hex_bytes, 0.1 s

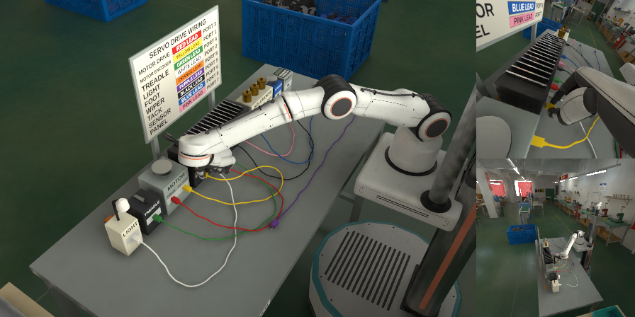R -121 1020 1047, -22 96 17, 61 0 79, 0, tips 21 51 177, 25 81 179, 9 64 89, -14 61 80, -31 59 72. Base. Camera 1095, -1 67 74, 100 1 0

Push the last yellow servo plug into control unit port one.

8057F88097D383A85BFFF800800800800800800800800800800800800800800800800800800
